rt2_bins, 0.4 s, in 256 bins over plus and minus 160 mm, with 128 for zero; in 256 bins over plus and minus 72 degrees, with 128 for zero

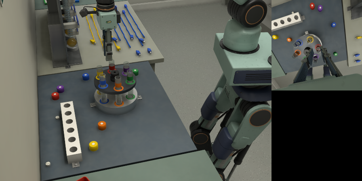R 542 -6 202, 2 1 -100, 22 -98 0, 30. Camera 462 1125 853, -2 -80 -59, -100 3 -1

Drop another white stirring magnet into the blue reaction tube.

0 183 169 116 129 123 128 200
